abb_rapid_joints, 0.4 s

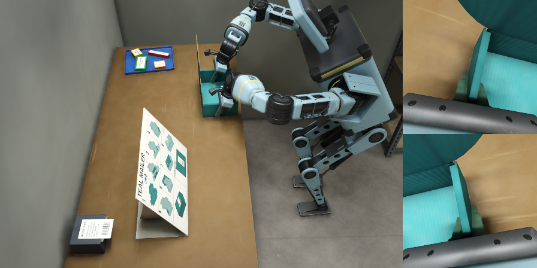R joints 131 33 -102 97 -105 71 -115, 613 -147 20, 40 2 -92, 5 -100 0, 9. L joints 137 25 -110 96 -100 69 -102, 601 103 21, 38 2 -92, 6 -100 1, 10. Torso joints 339. Base. Camera 658 1433 1323, 1 -68 -74, -100 2 -4
T_ROB_R: MoveAbsJ [130.6,32.9,-102.1,97.5,-104.9,71.4,-114.6], vmax, fine, tool0;
T_ROB_R: g_MoveTo 8.7;
T_ROB_L: MoveAbsJ [136.7,24.8,-109.6,96.4,-100.2,69.1,-102.1], vmax, fine, tool0;
T_ROB_L: g_MoveTo 9.9;
Set_torso [339.1];
Set_base [0.0,0.0,0.0];

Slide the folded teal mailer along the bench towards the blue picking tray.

T_ROB_R: MoveAbsJ [129.8,33.0,-102.8,98.1,-107.6,69.9,-113.0], vmax, fine, tool0;
T_ROB_R: g_MoveTo 0.0;
T_ROB_L: MoveAbsJ [135.1,25.0,-112.6,97.7,-104.9,65.3,-98.6], vmax, fine, tool0;
T_ROB_L: g_MoveTo 9.4;
Set_base [0.1,-0.1,0.0];
